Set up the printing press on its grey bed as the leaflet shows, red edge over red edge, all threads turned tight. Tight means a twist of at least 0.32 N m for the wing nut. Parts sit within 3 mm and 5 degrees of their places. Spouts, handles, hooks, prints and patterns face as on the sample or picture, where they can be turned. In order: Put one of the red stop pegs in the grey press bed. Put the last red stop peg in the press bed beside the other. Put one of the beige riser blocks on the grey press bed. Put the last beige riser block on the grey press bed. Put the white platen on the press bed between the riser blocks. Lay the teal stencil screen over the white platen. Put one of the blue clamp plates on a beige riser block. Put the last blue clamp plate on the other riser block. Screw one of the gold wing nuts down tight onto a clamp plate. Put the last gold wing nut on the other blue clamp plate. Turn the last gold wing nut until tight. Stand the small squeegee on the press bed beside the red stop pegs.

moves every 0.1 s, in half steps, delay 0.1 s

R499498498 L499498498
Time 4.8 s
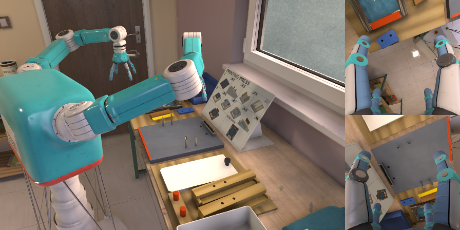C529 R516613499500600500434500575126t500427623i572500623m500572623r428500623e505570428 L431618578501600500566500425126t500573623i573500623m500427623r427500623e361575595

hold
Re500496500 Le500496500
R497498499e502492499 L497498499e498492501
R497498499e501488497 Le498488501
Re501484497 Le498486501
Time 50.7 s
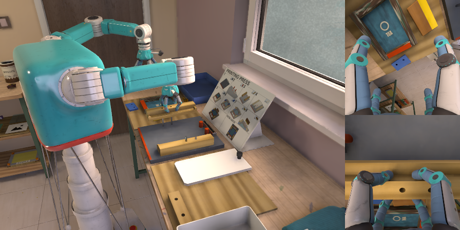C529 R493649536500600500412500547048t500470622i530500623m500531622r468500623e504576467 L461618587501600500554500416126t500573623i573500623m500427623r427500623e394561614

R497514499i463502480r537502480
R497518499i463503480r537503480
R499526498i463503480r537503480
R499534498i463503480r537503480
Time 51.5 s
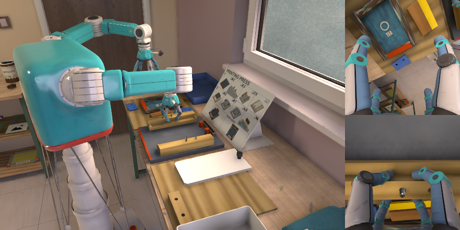C529 R492663536500600500412500547048t500470622i530500623m500531622r468500622e503585469 L461618587501600500554500416126t500573623i573500623m500427623r427500623e394561614

R497506499i463503480r537503480
R497500499i463503480r537503480
Ri463503480r537503480
Ri463503480r537503480
Rt500521491i471502487m500470487r530502487
Rt500507498i489501497m500489497r511501497
R497494499t500499500i501500500m500501500r499500500
R497492499t500498500i502500500m500502500r498500500
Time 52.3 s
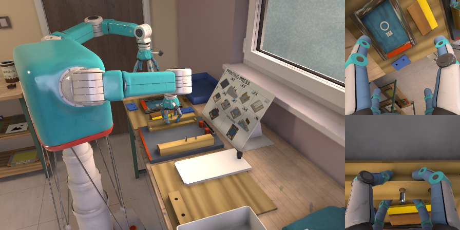C529 R493665536500600500412500547049t500469622i531500623m500532623r468500623e502587469 L461618587501600500554500416126t500573623i573500623m500427623r427500623e394561614

R500490500t500498500i502500500m500503500r498500500
R500486500t500497500i503500500m500503500r497500500
R499476498t500493500i507500500m500507500r493500500
R503454492500504500500t500493500i507500500e512468491
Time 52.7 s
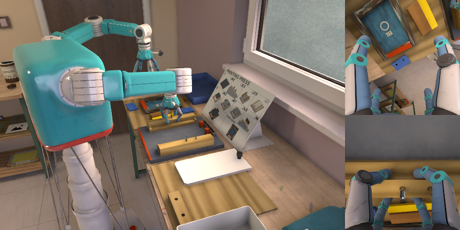C529 R493663536500600500412500547057t500466623i534500623m500536623r465500623e502586469 L461618587501600500554500416126t500573623i573500623m500427623r427500623e394561614

R511432485500510500500t500496500i505500500m500503500r496500500
R530430467500522500500i502500500r499500500
R550442446498536501500
R568464428500546500500
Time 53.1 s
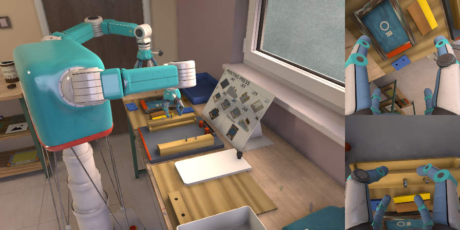C529 R496652533500600500416500554067t500460623i540500623m500540623r459500623e506578464 L461618587501600500554500416126t500573623i573500623m500427623r427500623e394561614

R580484414500552500500e533482416
R584496408500554500500e528490414
R584500408500554500500e521490416
R585500410500554500500
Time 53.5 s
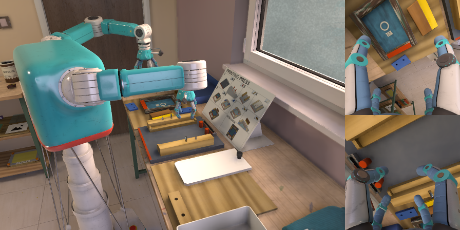C529 R513647516500600500442500581067t500460623i540500623m500540623r459500623e513574446 L461618587501600500554500416126t500573623i573500623m500427623r427500623e394561614

R583496411500552500500
R582498409498554501500
R585496410500554500500
R585498410500554500500
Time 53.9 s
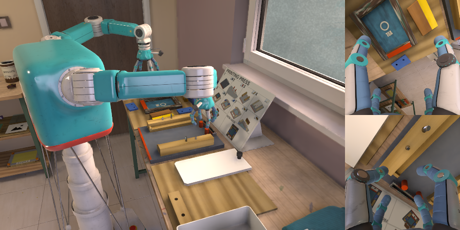C529 R531647496499600500479500598067t500460623i540500623m500540623r459500623e516573429 L461618587501600500554500416126t500573623i573500623m500427623r427500623e394561614

R584500408500554500500e498498451
R581508412500552500500e495498461
R578522415499550498500
R566542428499544498500
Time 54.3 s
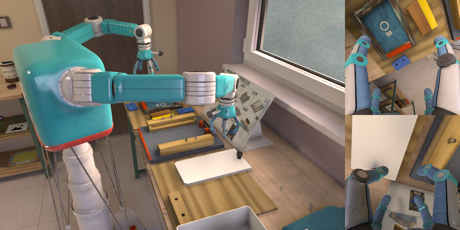C529 R550649477499600500519500598067t500460623i540500623m500540623r459500623e515573418 L461618587501600500554500416126t500573623i573500623m500427623r427500623e394560614

R550556446500536500500
R531542468500522500500
R511524485499510498500
hold
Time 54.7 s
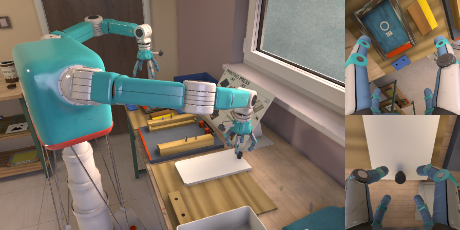C529 R562659465499600500545501589067t500460623i540500623m500540623r459500623e515579416 L462618587501600500554500416126t500573623i573500623m500427623r427500623e394560614

R499500498
R500496500500500500500
hold
Rt500504500i496500500m500496500r504500500
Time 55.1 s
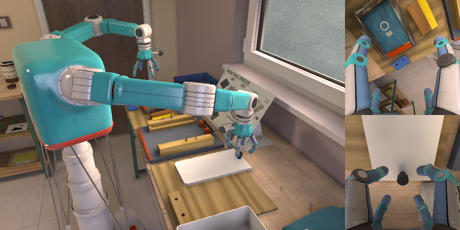C529 R562660464499600500546501589067t500460623i540500623m500540623r459500623e515580417 L461618587501600500554500416126t500573623i573500623m500427623r427500623e394560614

R498502501i495500500m500495500r505500500
R498508501t500505500i495500500r505500500
R500518500t500504500i495500500m500495500r505500500
R500522500t500505500i495500500m500495500r505500500
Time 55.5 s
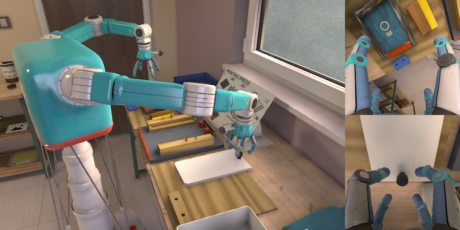C529 R562661464499600500546501589059t500464623i537500623m500537623r463500623e515581417 L461618587501600500554500416126t500573623i573500623m500427623r427500623e394560614

R497524499t500504500i495500500m500495500r505500500
R497524499t500504500i495500500m500495500r505500500
R499520498t500504500i495500500m500496500r505500500
R500512500t500504500i495500500m500496500r505500500
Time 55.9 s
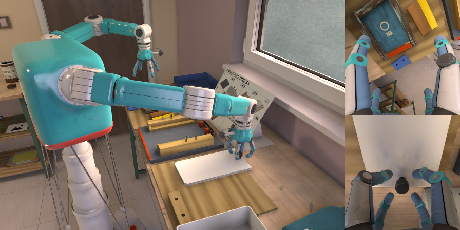C529 R562667464499600500546501589049t500469623i531500623m500531623r469500623e514584419 L461618587501600500554500416126t500573623i573500623m500427623r427500623e394560614

Rt500504500i495500500m500496500r505500500
Rt500504500i495500500m500496500r505500500
Rt500504500i495500500m500496500r505500500
Rt500504500i495500500m500496500r505500500
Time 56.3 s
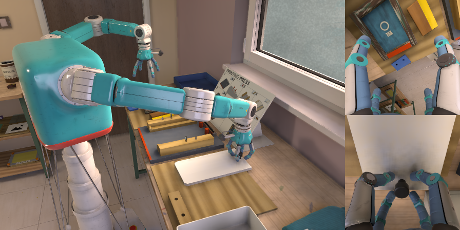C529 R562669464499600500546501589039t500474623i525500623m500526623r475500623e514586420 L461618587501600500554500416126t500573623i573500623m500427623r427500623e394560614

Rt500504500i495500500m500496500r505500500
Rt500504500i495500500m500496500r505500500
Rt500504500i495500500m500496500r505500500
Rt500504500i495500500m500495500r505500500
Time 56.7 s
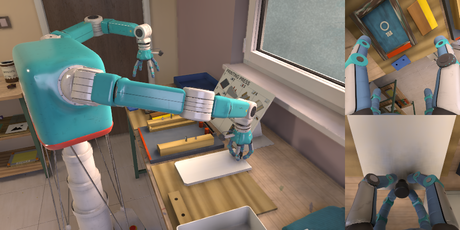C529 R562669464499600500546501589029t500479623i520500623m500522623r480500623e514586420 L461618587501600500554500416126t500573623i573500623m500427623r427500623e394560614

Rt500504500i495500500m500495500r505500500
Rt500504500i495500500m500495500r505500500
Rt500505500i499500499m500495500r501500499
R499488498501500502500t500499500i500500499m500495500r500500499
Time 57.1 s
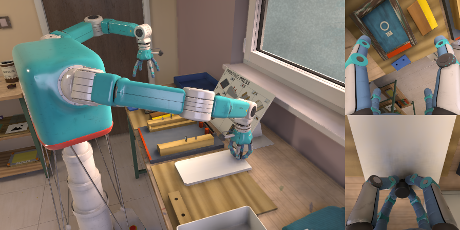C529 R562669464499600500546501589020t500483623i515500624m500517623r484500624e514586420 L461618587501600500554500416126t500573623i573500623m500427623r427500623e394560614

R497476499500500504500t500506497i489500495m500491496r511500495
R500460500497500508500t500519489i471500482m500475483r529500482
R500448500498500512500t500529478i460500465m500464467r539500466
R499440503498500512500t500530475i459500459m500463463r540500461
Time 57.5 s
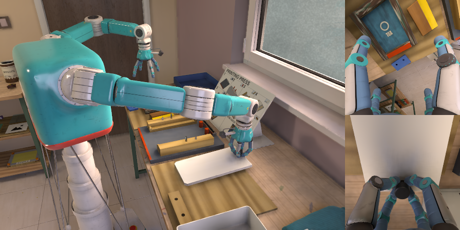C529 R562665464496600498546503589013t500486622i513500623m500512622r488500622e514584420 L461618587501600500554500416126t500573623i573500623m500427623r427500623e394560614

R497440499496500512500i460500460m500464466r538500464
R497448499496500510500m500465468r537500466
R497462499497500508500t500529477m500465467
R498476501
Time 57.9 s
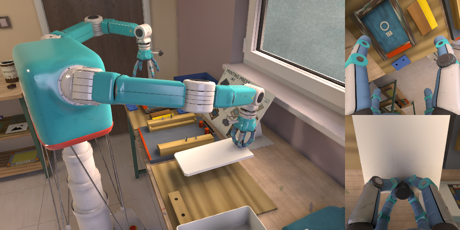C529 R562654464489599496546508589011t500487622i512500622m500511620r489500621e515580421 L461618587501600500554500416126t500573623i573500623m500427623r427500623e394560614

R498488501500500504500
hold
R497496499
R497494499499500503500
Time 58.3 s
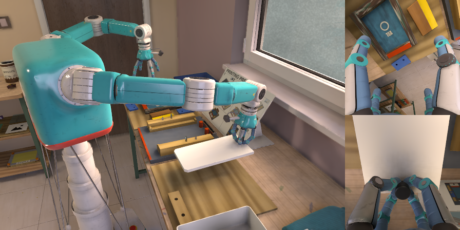C529 R562651465487599496546509589011t500487622i512500622m500511620r489500621e515579422 L462618587501600500554500416126t500573623i573500623m500427623r427500623e394560614

R496482501499498503500
R494468507499494503500
R485464523499484503500e501476513
R476472542500472504500t500529476i460499460m500465468r537499467
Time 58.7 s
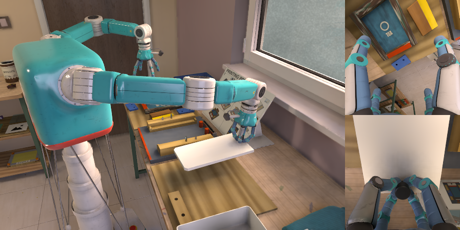C529 R562649465487599496544510589011t500487622i512500622m500511620r489500621e515577422 L462618587501600500554500416126t500573623i573500623m500427623r427500623e394560614

R461482563500456504500
R444492580500444504500
R429494591499436503500
R417494593499432503500i460499460r537499468e497496551
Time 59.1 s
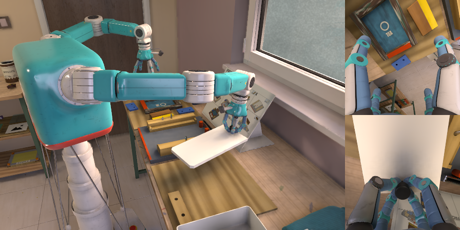C529 R554646478487599492514510599011t500487622i512500622m500511620r489500621e516575429 L462618587501600500554500416126t500573623i573500623m500427623r427500623e394560614

R408494588499430503500i460499460m501465468r537499468e495494547
R403494580497430503500i460499460m501465468r537499468e492496546
R397496571497430503500i460499460m501465468r537499468e491494549
R396494563498430501500i460499459m501465468r537499468
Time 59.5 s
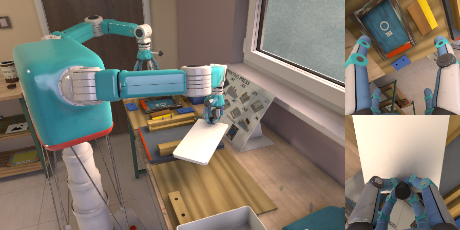C529 R535646497492599487462510592011t500487622i512500622m500511620r489500621e515574439 L461618587501600500554500416126t500573623i573500623m500427623r427500623e394560614

R391496552498428501500i460499459m501465468r537498468
R390494544496428501500t500529475i460499459m501465468r537498468
R394494531496430501500i460499459m501465468r537498468
R394496521496430501500i460499459m501465468r537498468e489492537
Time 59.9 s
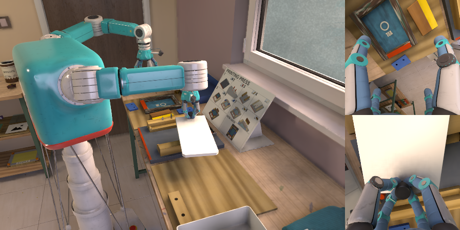C529 R512645509500599484420510559011t500487622i512500622m500511620r489500621e513573448 L461618587501600500554500416126t500573623i573500623m500427623r427500623e394560614

R399496510498430501500i460499459m501465468r537498468e490490530
R405494504497430499500i460498459m501465468r537498469e489492532
R410494495497430499500i460498459m501465468r537498469e490494528
R418496488497430499500i460498458m501465468r536498469e490496523
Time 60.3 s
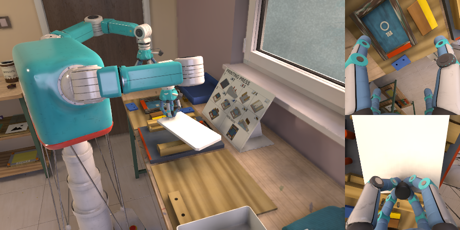C529 R490645512508599486401509510010t500487621i512500622m500511620r489500621e511572455 L461618587501600500554500416126t500573623i573500623m500427623r427500623e394560614

R424496481497430499500i460498458m501465468r536498469e494490517
R432498475497430497500t500529475i460498458m501465468r536498469e494492517
R444494473499430496500i460498458m501465468r536498469e496492510
R453494469499430498500i460498458m501465469r536498470e499488503
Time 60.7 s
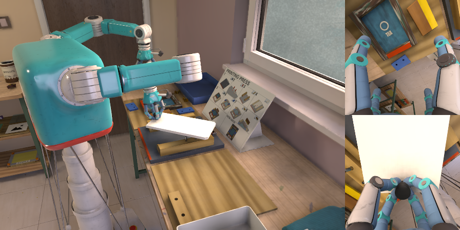C529 R474645508514599492410509458010t500487621i512500622m500511620r489500621e509571458 L461618587500600500554500416126t500573623i573500623m500427623r427500623e394560614

R465500467499436498500i460498458m501465469r536498470e504488494
R479504468499444496500i460498458m501465469r536498470e505492491
R489520477500456496500i460498458m501465469r536498470e505508491
R493536483500468496500i460498458m501465469r536498470e503520497
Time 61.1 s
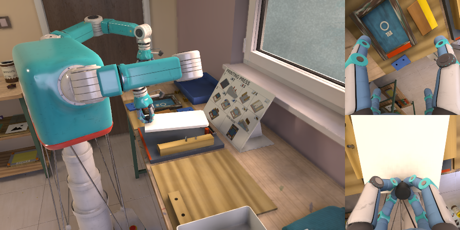C529 R467646502516599500440510420010t500488621i511500622m500511621r489500621e509569457 L461618587501600500554500416126t500573623i573500623m500427623r427500623e394560614

R496534489501482497500i460498458m501465469r536498470e500520500
R498522494i460498457m501465468r536498470e502512499
R499510498501498497500i460498457m501465468r536498470
Ri460498458m501465469r536498471
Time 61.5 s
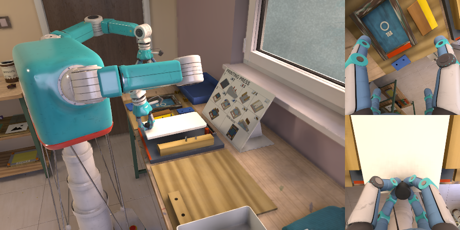C529 R466653500516599503454510412010t500487621i512500622m500511621r489500621e510573456 L462618587501600500554500416126t500573623i573500623m500427623r427500623e394560614

Rt500530474i460498457m501465469r536498471
Ri460498457m501465469r536498471
R497496499i460498457m501465469r536497471
R497504499501502497500i460498457m501465469r536497471
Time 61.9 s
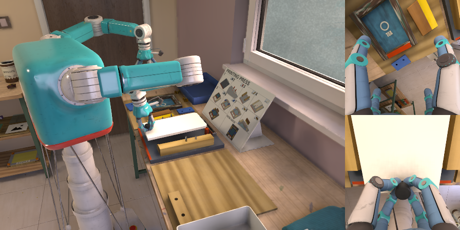C529 R466654499516599503454510412010t500488621i511500622m500511621r489500621e510573456 L461618587501600500554500416126t500573623i573500623m500427623r427500623e394560614

R497512497i460498457m501465469r536497471
R495522498499502498500i460498457m501465469r536497471
R495528498499502498500i460498456m501465469r536497471
R497530499i460498456m501465469r536497471
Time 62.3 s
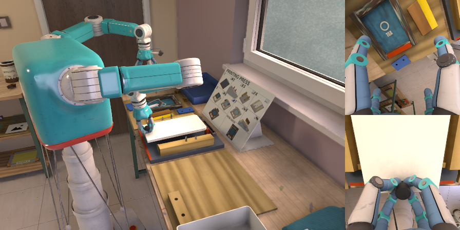C529 R465657499516599502453510412010t500488621i511500622m500511621r489500621e509576457 L461618587501600500554500416126t500573623i573500623m500427623r427500623e394560614

R499528498502502499500i460498456m501465469r535497472
R500520500500500506500i460498456m501465469r535497472
R502510499497500514500i460498456m501465469r535497472
R502504499495500515500i460498456m501465469r535497472
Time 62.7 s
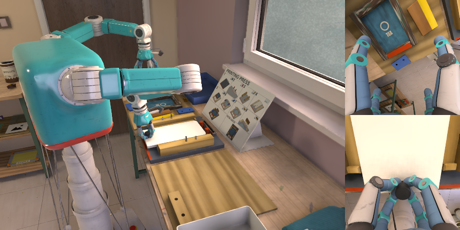C529 R465664499513599502452508413010t500488621i511500622m500511621r489500621e509581456 L461618587501600500554500416126t500573623i573500623m500427623r427500623e394560614

R500502500494500513500i460498456m501465469r535497472
R502502499497500510500i460498456m501465468r536497471
R504500500i460498456m501465468r536497471
R503498501i460498457m501465468r536497471
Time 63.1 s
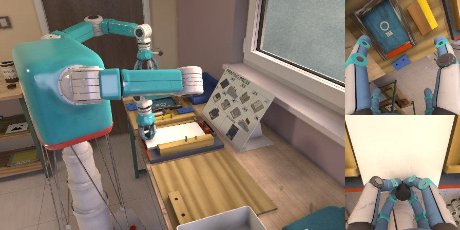C529 R466666499502600498452499412009t500489620i511500622m500512621r489500621e510582453 L461618587501600500554500416126t500573623i573500623m500427623r427500623e394560614

Ri460498457m501464467r536497470
Ri460498457m501464467r536497470
Ri460498457m501464467r536497470
R499498498501500502500t500523483i466498471m501471478r529498480
